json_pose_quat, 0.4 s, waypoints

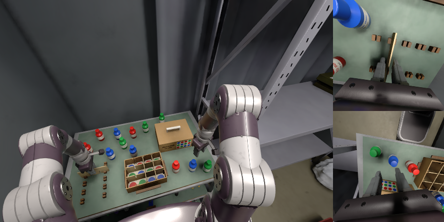R 366 -289 201, 0 0 -100, -36 93 0, 38. L 473 300 72, 0 -1 -100, -100 -3 0, 22. Base. Camera 23 -20 877, 70 -18 -69, -25 -97 0
{"right": {"position": [0.366, -0.289, 0.201], "rotation": [0.000, -0.184, 0.983, -0.002], "gripper": 0.038}, "left": {"position": [0.473, 0.300, 0.072], "rotation": [0.003, 0.716, -0.698, 0.001], "gripper": 0.022}, "base": [0.000, 0.000, 0.000]}

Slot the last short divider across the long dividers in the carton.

{"right": {"rotation": [0.001, -0.183, 0.983, -0.002]}, "left": {"position": [0.473, 0.300, 0.073], "rotation": [0.002, 0.716, -0.698, 0.002], "gripper": 0.000}}
